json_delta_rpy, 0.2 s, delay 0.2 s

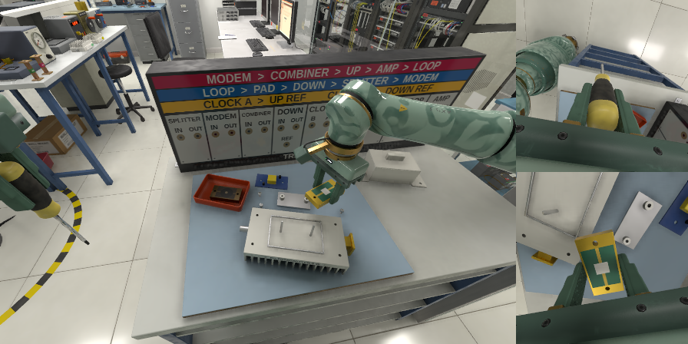R 463 -209 115, 0 0 -100, 91 41 0, 44. L 394 290 264, -1 0 -100, 100 4 -1, 29. Base. Head -7 44. Camera 162 -10 492, 71 -9 -70, -12 -99 0

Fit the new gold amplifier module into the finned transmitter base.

{"right": {"position": {"x": -14.1, "y": 17.6, "z": 6.6}, "rotation": {"roll": -0.1, "pitch": -0.2, "yaw": -8.3}, "grip": 0.31}, "left": {"grip": 0.00}}
